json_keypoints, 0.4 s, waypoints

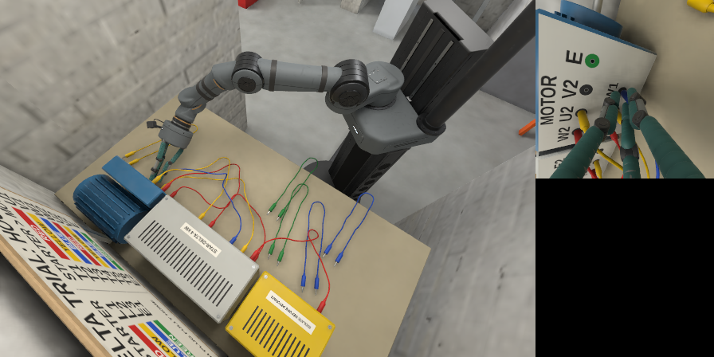R 854 54 63, 63 58 -51, 40 -81 -43, 16. Base. Camera 585 518 831, -13 -43 -90, -97 25 3
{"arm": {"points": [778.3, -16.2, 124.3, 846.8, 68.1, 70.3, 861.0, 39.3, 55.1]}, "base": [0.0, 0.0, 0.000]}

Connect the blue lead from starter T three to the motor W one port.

{"arm": {"points": [783.5, -7.7, 124.4, 855.6, 70.7, 68.3, 863.8, 54.4, 59.7]}, "base": [0.1, 0.1, 0.001]}
